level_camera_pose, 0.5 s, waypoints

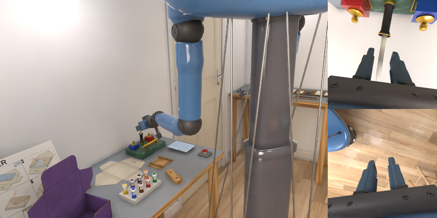R 533 561 1546, 0 100 0, 16 0 99, 26. L -173 551 1443, -53 47 70, -79 1 -61, 34. Base. Camera 697, -2 30 95, 100 7 0
R633640637500600500516500599026 L457638611447547570421501439034 B500500500

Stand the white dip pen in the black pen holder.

L466630598
